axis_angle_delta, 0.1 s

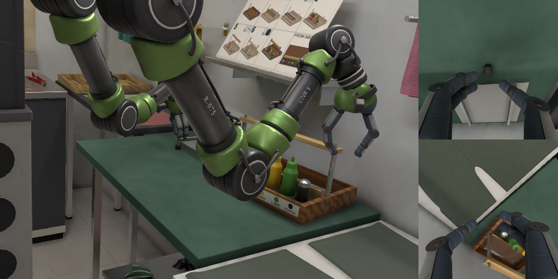R 603 -191 246, 0 0 -100, -79 61 0, 39, tips 0 -29 146, 12 28 147, -12 28 146. L 596 563 60, 21 -1 -98, 12 99 2, 36, tips 0 27 146, 12 -26 147, -12 -26 147. Base. Camera -209 -854 532, 53 80 -28, 84 -53 10

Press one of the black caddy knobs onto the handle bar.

right position: 0.0 0.0 0.0; gripper: 3.9; thumb: 0.0 0.1 0.0; index: 0.0 0.0 0.0; middle: 0.0 -0.1 0.0
left position: 0.1 0.0 -0.8; rotation: 0.46 -0.43 0.78 0.3; gripper: 3.5; thumb: 0.0 -0.1 0.0; index: 0.0 0.1 0.0; middle: 0.0 0.1 0.0
base: 0.0 0.0 0.0
